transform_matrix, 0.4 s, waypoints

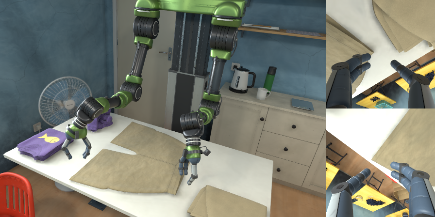R 670 -231 121, 12 6 -99, -73 68 -5, 45, tips 0 -32 145, 12 30 147, -12 30 147. L 555 259 123, 12 -6 -99, 73 68 5, 44, tips 0 32 145, 12 -30 146, -12 -30 146. Base. Camera 1323 456 798, -83 -36 -42, -43 90 7
right matrix: -0.669 -0.734 0.121 0.670 -0.733 0.678 0.059 -0.231 -0.126 -0.049 -0.991 0.121; gripper: 0.045; thumb: 0.000 -0.032 0.145; index: 0.012 0.030 0.147; middle: -0.012 0.030 0.147
left matrix: -0.673 0.730 0.123 0.555 0.730 0.682 -0.055 0.259 -0.124 0.053 -0.991 0.123; gripper: 0.044; thumb: 0.000 0.032 0.145; index: 0.012 -0.030 0.146; middle: -0.012 -0.030 0.146
base: 0.000 0.000 0.000

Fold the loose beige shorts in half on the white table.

right matrix: -0.387 -0.922 0.001 0.700 -0.922 0.387 -0.001 -0.231 0.000 -0.001 -1.000 0.055; thumb: 0.000 -0.032 0.146; index: 0.012 0.031 0.147; middle: -0.012 0.031 0.147
left matrix: -0.396 0.918 -0.002 0.536 0.918 0.396 0.002 0.199 0.003 -0.001 -1.000 0.057; gripper: 0.045; thumb: 0.000 0.031 0.146; index: 0.012 -0.030 0.147; middle: -0.012 -0.030 0.147
